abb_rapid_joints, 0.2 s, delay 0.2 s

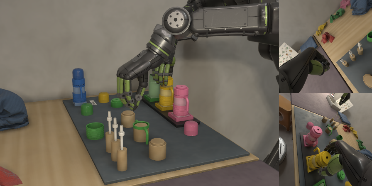R joints 46 83 -71 123 77 -37 -10, 368 -280 141, 0 -2 -100, 67 74 -2, 65, tips 14 6 125, 21 87 125, 4 87 125, -13 86 122, -28 89 109. L joints 83 30 -87 63 -113 53 -150, 680 177 216, 0 -1 -100, -98 17 0, 0, tips 15 -41 124, 22 -51 126, 4 -50 125, -12 -51 121, -28 -53 110. Torso joints 459. Base. Camera 939 912 470, -34 -90 -28, -94 35 -1
T_ROB_R: MoveAbsJ [46.3,83.0,-70.6,122.7,77.2,-36.8,-10.0], vmax, fine, tool0;
T_ROB_R: g_MoveTo 65.5;
T_ROB_R: Set_thumb [14.5,6.4,124.7];
T_ROB_R: Set_index [20.9,86.9,125.4];
T_ROB_R: Set_middle [3.8,86.9,125.4];
T_ROB_R: Set_ring [-12.8,86.1,121.7];
T_ROB_R: Set_little [-27.6,88.5,108.9];
T_ROB_L: MoveAbsJ [82.8,29.6,-87.3,63.4,-112.5,52.8,-149.7], vmax, fine, tool0;
T_ROB_L: g_MoveTo 0.0;
T_ROB_L: Set_thumb [14.9,-41.3,124.3];
T_ROB_L: Set_index [21.6,-51.2,125.9];
T_ROB_L: Set_middle [3.9,-49.8,125.0];
T_ROB_L: Set_ring [-12.3,-51.1,121.5];
T_ROB_L: Set_little [-27.9,-52.9,109.5];
Set_torso [458.6];
Set_base [0.0,0.0,0.0];

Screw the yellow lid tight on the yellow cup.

T_ROB_R: MoveAbsJ [49.2,75.4,-67.4,109.1,107.6,-56.0,-63.7], vmax, fine, tool0;
T_ROB_R: g_MoveTo 64.1;
T_ROB_R: Set_thumb [15.5,7.2,124.6];
T_ROB_R: Set_index [20.9,86.4,125.4];
T_ROB_R: Set_middle [3.7,86.3,125.4];
T_ROB_R: Set_ring [-12.7,85.5,121.6];
T_ROB_R: Set_little [-27.6,88.8,108.8];
T_ROB_L: g_MoveTo 0.3;
T_ROB_L: Set_thumb [14.9,-44.8,123.0];
T_ROB_L: Set_index [21.2,-48.2,124.9];
T_ROB_L: Set_middle [3.9,-49.8,124.8];
T_ROB_L: Set_ring [-12.4,-51.0,121.5];
T_ROB_L: Set_little [-27.8,-52.9,109.5];
Set_base [0.0,-0.2,0.0];
